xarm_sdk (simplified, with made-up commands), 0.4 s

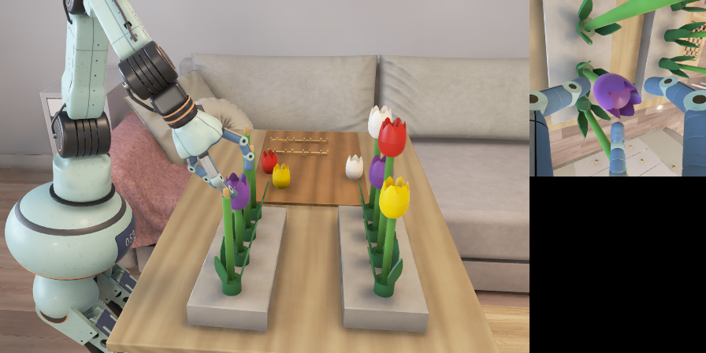R 394 -309 239, 48 16 -86, 82 -43 38, 67, tips 0 -42 146, 36 21 147, -36 21 147. Base. Camera 533 -1145 665, -8 89 -45, 100 8 -1
arm.set_servo_cartesian([393.6, -308.9, 239.4, 156.1, -19.7, 70.7])
arm.set_gripper_position(402)
arm.move_thumb(0.0, -41.7, 146.3)
arm.move_index(35.7, 20.7, 146.6)
arm.move_middle(-36.2, 20.8, 146.9)
base.move(0.0, 0.0, 0.0)

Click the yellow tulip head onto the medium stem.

arm.set_servo_cartesian([395.6, -271.6, 309.4, 155.7, -18.0, 70.0])
arm.set_gripper_position(405)
arm.move_thumb(0.0, -42.0, 146.3)
arm.move_index(36.0, 20.9, 146.6)
arm.move_middle(-36.6, 20.9, 146.9)
base.move(-0.1, 0.1, 0.0)
